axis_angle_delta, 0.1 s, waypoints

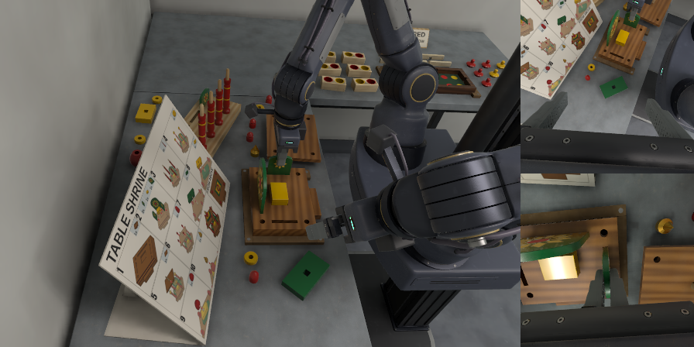R 367 -98 890, 0 0 -100, 0 -100 0, 7. L 333 274 1125, 17 -50 -85, -95 -31 0, 110. Base. Camera 532 621 1587, -11 -69 -72, -99 6 10

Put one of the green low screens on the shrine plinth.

right position: 0.0 0.0 -0.9; gripper: 0.0
left position: 0.0 -0.1 0.0; rotation: 0.37 0.57 0.73 0.5
base: 0.0 0.0 0.0
